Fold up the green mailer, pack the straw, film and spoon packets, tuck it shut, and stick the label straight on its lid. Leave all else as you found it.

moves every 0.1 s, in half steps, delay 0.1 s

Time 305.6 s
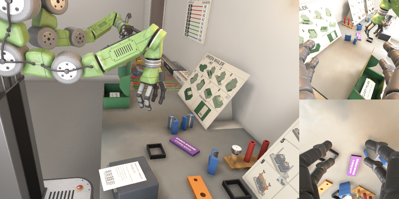C525 R515590434503600500564499577058t518463647i518537647m482537647r482463646e444550420 L486546545557532425424486436120t518568647i518432647m482432647r482568647e406547532

R606490439501526502500
R599490442501524502500
R564492462500516500500
R525494483
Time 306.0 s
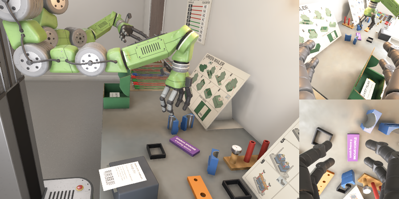C525 R536589424498600501576501566058t518463647i518537647m482537647r482463646e462542417 L486546545557532425424486436120t518568647i518432647m482432647r482568647e406547532

hold
hold
R496498500
hold
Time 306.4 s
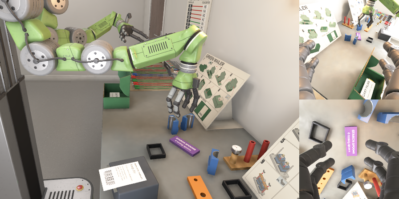C525 R537588423500600500576500564058t518463647i518537647m482537647r482463646e462543417 L485546545557532424424486437120t518568647i518432647m482432647r482568647e406547532

R512518488
R534550470500498500500
R540580460
R531596467502498499500
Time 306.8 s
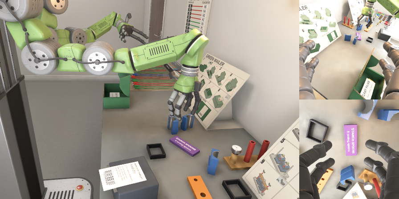C525 R540593420499600500576501565058t518463647i518537647m482537647r482463646e465544416 L485546545557532424424486437120t518568647i518432647m482432647r482568647e406547532

R515606481501498497500
R505606491
R499592498
R497566499
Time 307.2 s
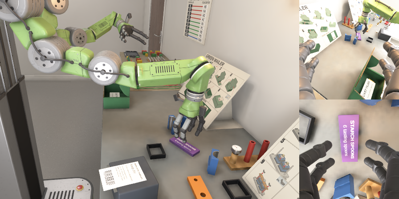C525 R545616416499600501575501566058t518463647i518537647m482537647r482463646e468553414 L486546545557532424424486436120t518568647i518432647m482432647r482568647e406547532

R497538499
hold
hold
R497498499
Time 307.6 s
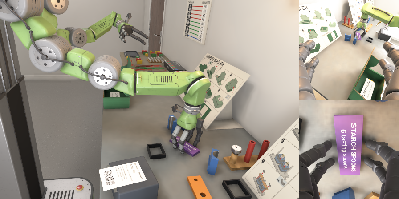C525 R545624416499600501575500566058t518463647i518537647m482537647r482463646e468554414 L486546545557532424424486437120t518568647i518432647m482432647r482568647e406547532

R497500499t500506500i500494500m500494500r500506500
Rt500511500i500489500m500489500r500511500
Rt500502500i500497500m500497500r500502500
Rt500507499i500489498m500489498r500511498
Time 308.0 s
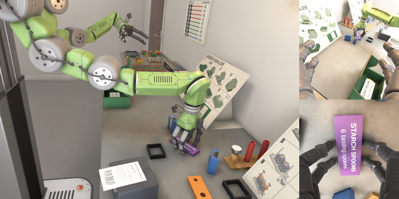C525 R545624416500600501575500566048t518468647i518532647m482532647r482468647e468554414 L486546545557532424424486437120t518568647i518432647m482432647r482568647e406547532

Rt500513497i500481495m500481495r500519495
Rt500518495i500475492m500475492r500525492
hold
Ri500478493
hold
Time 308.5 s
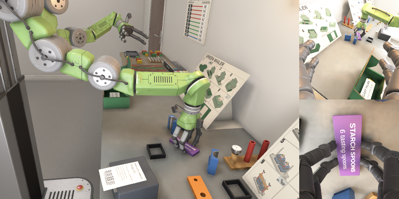C525 R545624416500600501575500566038t518473646i518526646m482527646r482473646e468554414 L486546545557532424424486437120t518568647i518432647m482432647r482568647e406547532

hold
R497488499
R497468499
R497444499
R497424499
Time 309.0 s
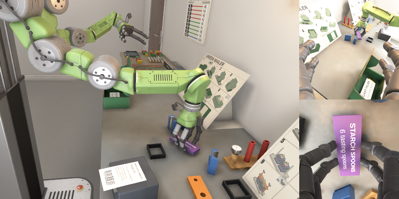C525 R545618416500600500575500566038t518473646i518526646m482527646r482473646e467553414 L486546545557532424424486437120t518568647i518432647m482432647r482568647e406547532

R498414501
R498406501
R500402500e515462499
R499402498
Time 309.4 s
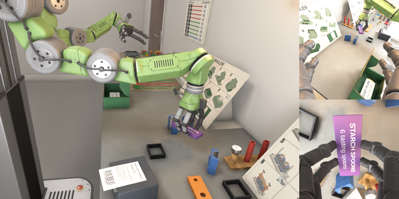C525 R545600416500600500575499566038t518473646i518526646m482527646r482473646e467547414 L486546545557532424424486437120t518568647i518432647m482432647r482568647e406547532

R499422498
R497458499
hold
hold
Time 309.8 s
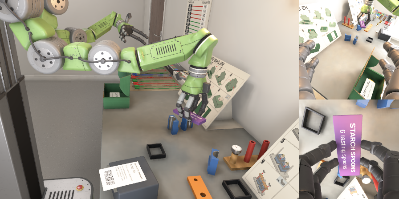C525 R545590416500600501575500566038t518473646i518526646m482527646r482473646e468542414 L486546545557532424424486437120t518568647i518432647m482432647r482568647e406547532

R499498498
B498503500
B491510500
B482520500
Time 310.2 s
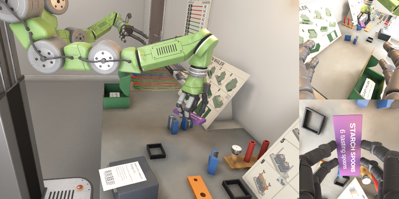C525 R545590416500600501575500566038t518473646i518526646m482527646r482473646e469541414 L485546545557532425424486437120t518568647i518432647m482432647r482568647e406547533

B473529500
B465538499
B460544499
B456548499
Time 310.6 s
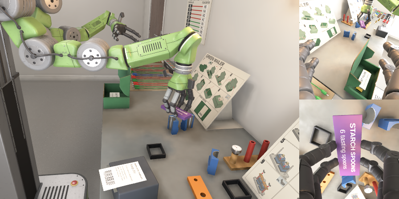C525 R528590429500600501575500566038t518473646i518526646m482527646r482473646e451542427 L469546558557532424424486437120t518568647i518432647m482432647r482568647e389547545

B456549499
B457547499
B462543499
B467536499
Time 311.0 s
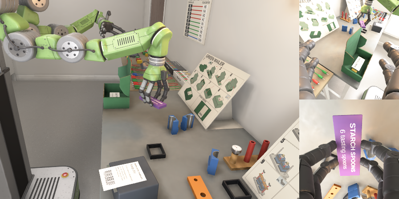C525 R509589443500600500576500565038t518473646i518526646m482527646r482473646e436541439 L450546572557531424424486437120t518568647i518432647m482432647r482568647e373547558

B475527499
B484517500
hold
hold
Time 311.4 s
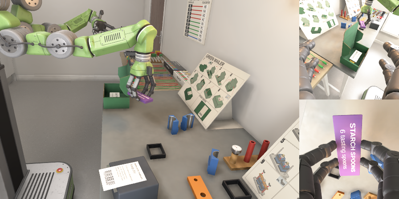C525 R498589452500600500576500565038t518473646i518526646m482527646r482473646e423541449 L439545581557531424424486437120t518568647i518432647m482432647r482568647e360547568

hold
hold
hold
hold
